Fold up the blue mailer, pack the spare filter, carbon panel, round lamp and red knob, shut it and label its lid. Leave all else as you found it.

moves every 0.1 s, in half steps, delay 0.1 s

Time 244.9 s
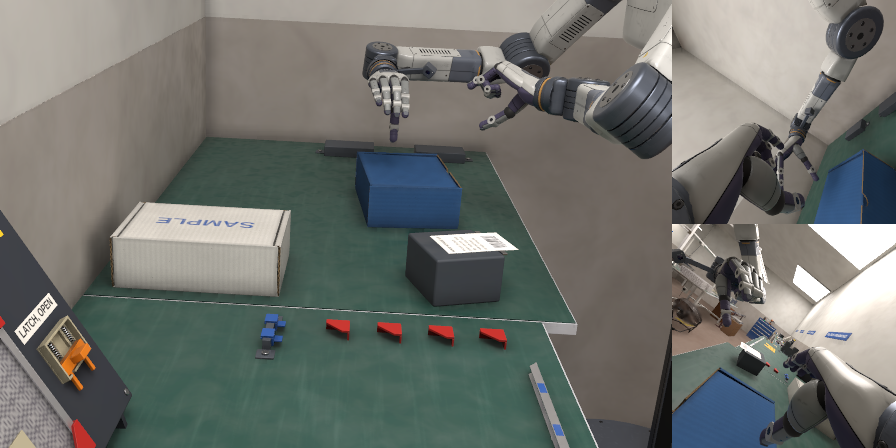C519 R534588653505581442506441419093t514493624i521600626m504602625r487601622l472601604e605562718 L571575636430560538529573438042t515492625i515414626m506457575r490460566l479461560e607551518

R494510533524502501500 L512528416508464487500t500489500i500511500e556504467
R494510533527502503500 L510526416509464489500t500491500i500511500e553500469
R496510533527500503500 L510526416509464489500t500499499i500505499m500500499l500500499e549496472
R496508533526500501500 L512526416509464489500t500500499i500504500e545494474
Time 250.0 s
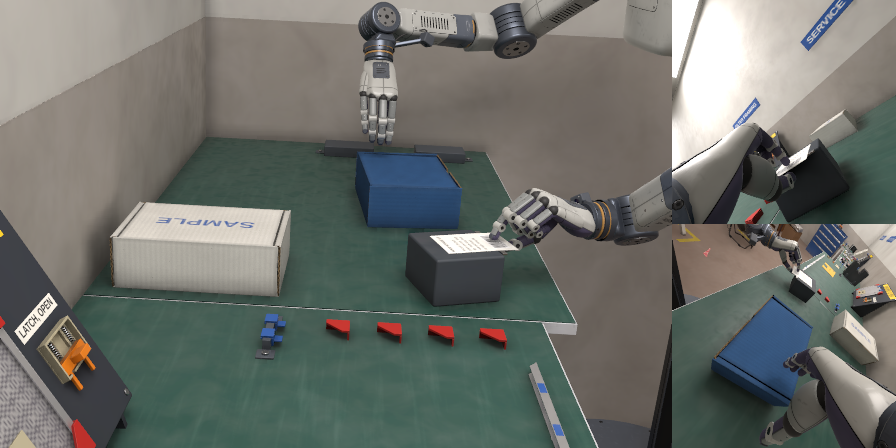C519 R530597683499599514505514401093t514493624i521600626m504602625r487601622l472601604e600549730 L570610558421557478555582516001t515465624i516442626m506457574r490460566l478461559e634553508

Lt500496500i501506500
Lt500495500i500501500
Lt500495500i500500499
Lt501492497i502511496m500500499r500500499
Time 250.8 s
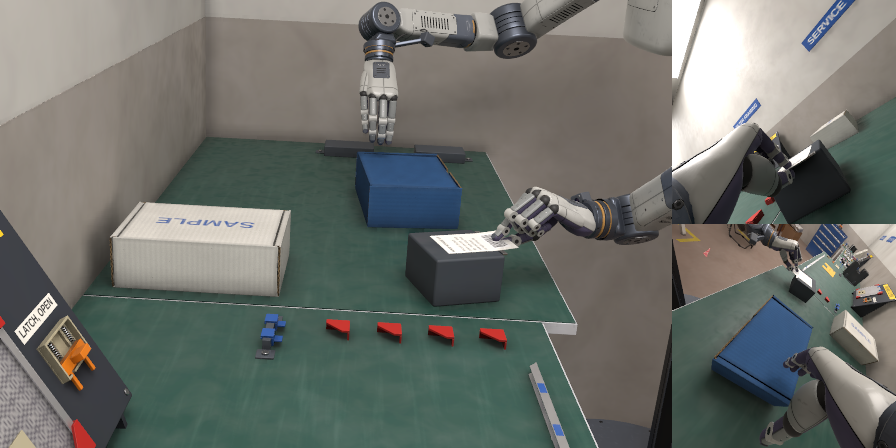C519 R530597683499599514505514401093t514493624i521600626m504602625r487601622l472601604e600549730 L570609558421557477554582516000t515459623i516447626m506457572r490460563l479461557e634553508

L496486500500500498500t502484493m500500497l501500498
L496478499i504523489m500500497r500500497l500500498
L494472499m501500497r500500497l500500498
L492466499t502485494m501500497l500500498e490480487
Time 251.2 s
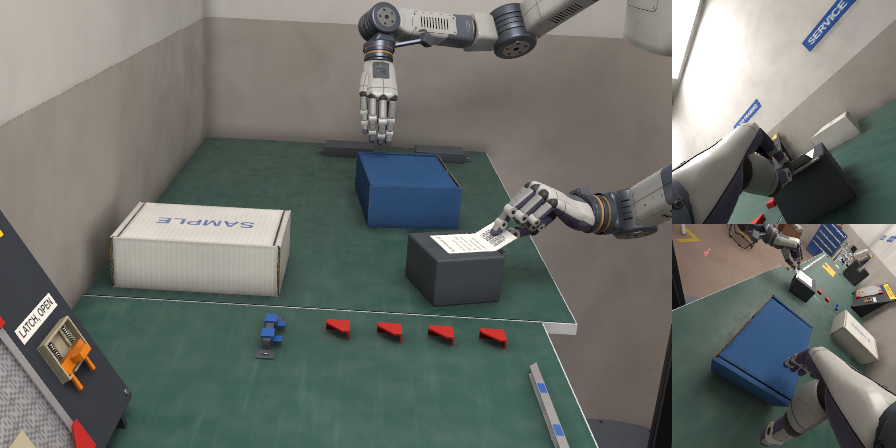C519 R530597683500599514505514401093t514493624i521600626m504602625r487601622l472601604e600549730 L569606558421557477555582516000t515458623i517448626m506457568r490460560l479461555e634551506

L488458498i504521490m500500497r500499497l500499498
L481446496
L477434493m500499498l500499499
L479426493
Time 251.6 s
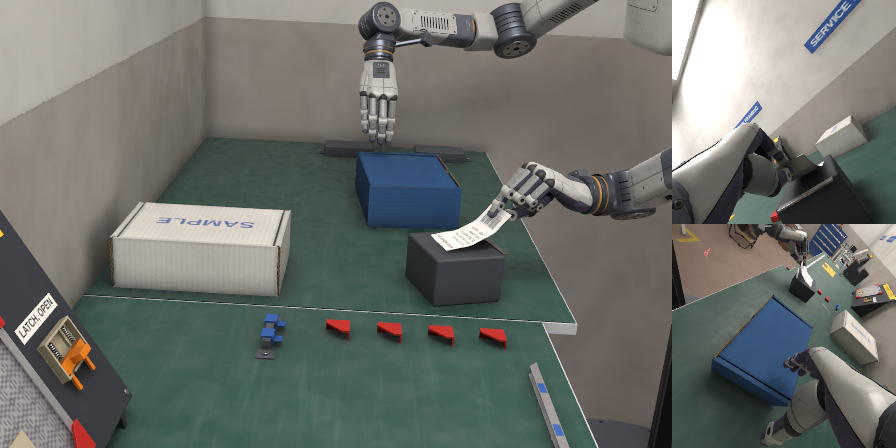C519 R530597683499599514505514401093t514493624i521600626m504602625r487601622l472601604e600549730 L566596557421557477555582516000t515458623i517449625m506457565r491459557l479460552e632545502

L485438494m500499498r499499499l500499499
L492468499
hold
L500500500r500498499
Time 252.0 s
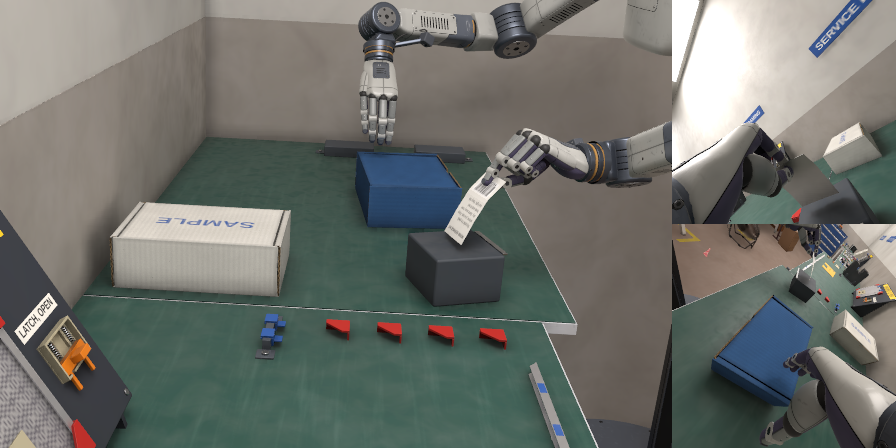C519 R530597683499599514505514401093t514493624i521600626m504602625r487601622l472601604e600549730 L563586556421558477555582516000t515458623i517449625m506456563r490458556l478459551e632541499

hold
L499500506
L489500542500502500500
L480500579500506500500e467552542
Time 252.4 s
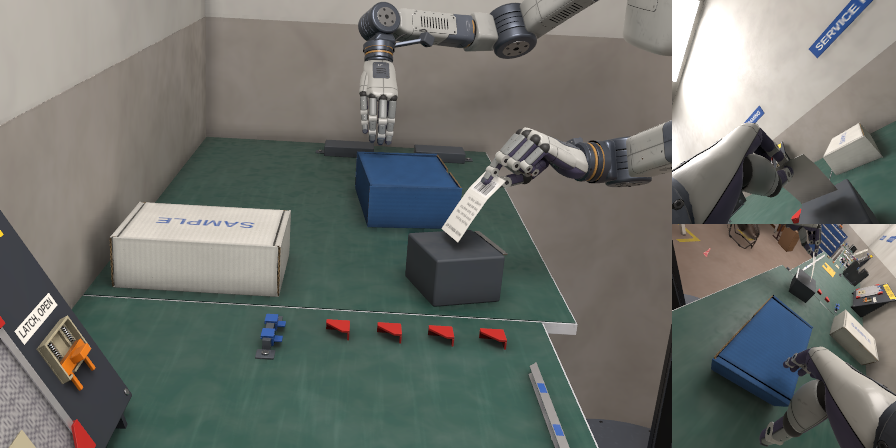C519 R530597683499599514505514401093t514493624i521600626m504602625r487601622l472601604e600549730 L563586557421557477555582516000t515458623i517449625m506456563r490457556l478459551e631543501

L472500600500506500500e459562556
L471500604500506500500e460562563
L473498604500506500500e462560567
L474498602500508500500e462554569
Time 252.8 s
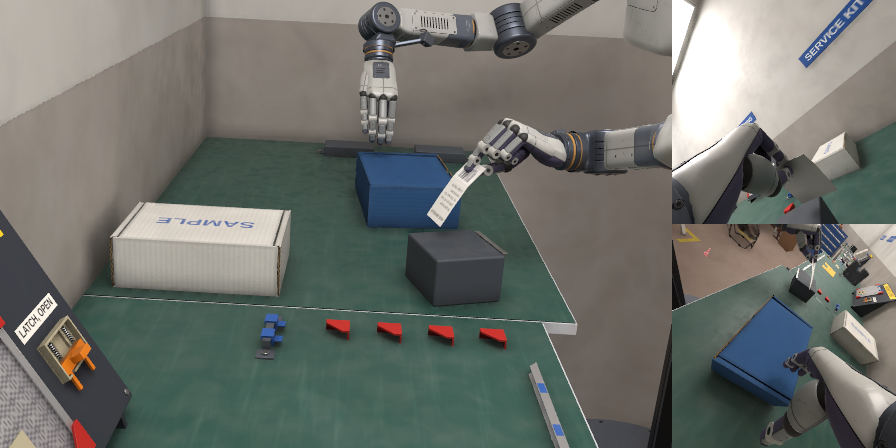C519 R530597683499599514505514401093t514493624i521600626m504602625r487601622l472601604e600549730 L557586581420557481556582514000t515458623i517449625m506456563r490457556l478459551e623556514

L474498600500508500500e463548573
L474500602500506500500e463544577
L472500602500506500500e464540581
L472498602500508500500e466534581
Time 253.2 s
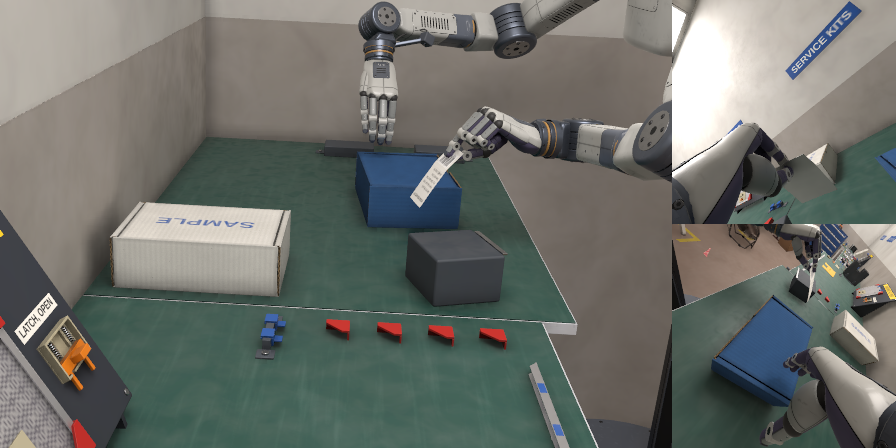C519 R530597683499599514505514401093t514493624i521600626m504602625r487601622l472601604e600549730 L552586599420557484556582511000t515458623i517449625m506456563r490457556l478459551e615566530

L474498602500508500500e468528583
L474498602500508500500e468522587
L474500602500506500500e470518586
L472498602502506500500e473514588
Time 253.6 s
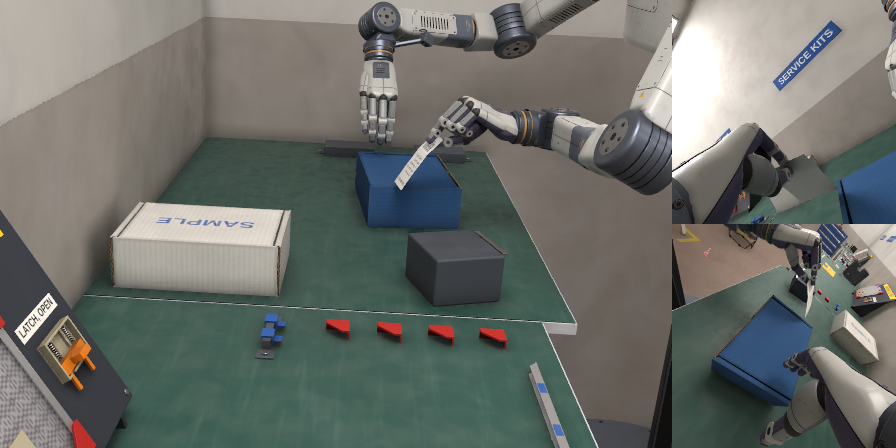C519 R530597683499599514505514401093t514493624i521600626m504602625r487601622l472601604e600549730 L547586621419557488557582508000t515458623i517449625m506456563r490457556l478459551e609571548

L474498602502506500500e477508588
L474498602500508500500e477502588
L474500600500508500500e479498587
L476500596500508500500
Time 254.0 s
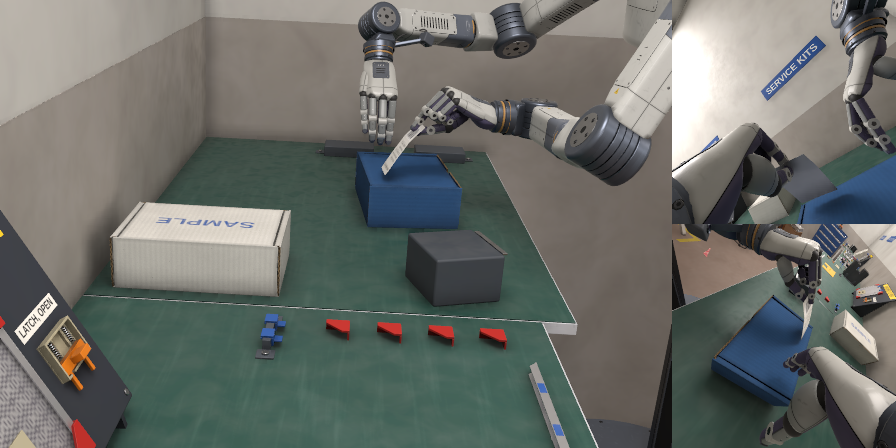C519 R530597683499599514505514401093t514493624i521600626m504602625r487601622l472601604e600549730 L542586642418557491557582506000t515458623i517449625m506456563r490457556l478459551e604572567

L484498563
hold
hold
hold
